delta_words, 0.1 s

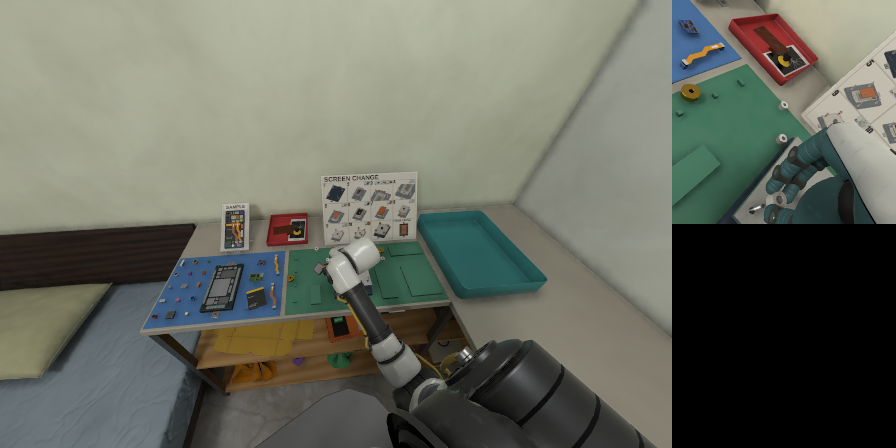R 11 599 447, 0 100 0, -37 0 93, 6, tips 15 35 124, 24 56 126, 6 57 125, -10 43 56, -22 41 51. Base. Head -32 40. Camera 696, 0 65 76, 100 -1 0

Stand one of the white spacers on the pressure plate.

R down 1 tipaway 0 close 6t502512496i499494498m500494498r500500500l501500500 B500500500 E501500
